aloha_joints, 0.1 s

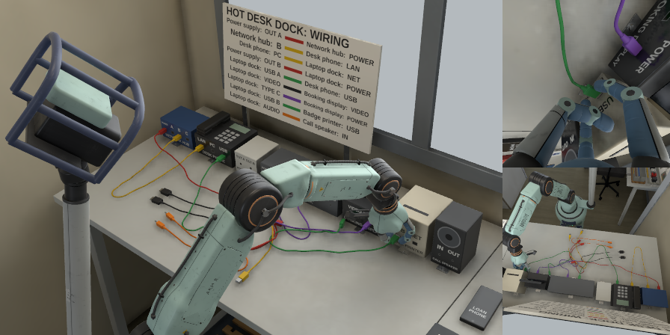R joints 18 23 76 12 51 -24, 623 -167 46, 31 -1 -95, 95 3 31, 33, tips 0 29 102, 21 10 147, -20 10 147. Torso joints 41. Base. Camera -501 -759 1179, 59 56 -58, 65 -76 -7
[0.317, 0.404, 1.318, 0.204, 0.896, -0.425, 0.23, 0.000, 0.029, 0.102, 0.021, 0.010, 0.147, -0.020, 0.010, 0.147, 0.041, 0.000, 0.000, 0.000]

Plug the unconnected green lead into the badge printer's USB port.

[0.317, 0.405, 1.318, 0.204, 0.896, -0.425, 0.22, 0.000, 0.029, 0.103, 0.019, 0.011, 0.147, -0.018, 0.010, 0.147, 0.041, 0.000, 0.000, 0.000]
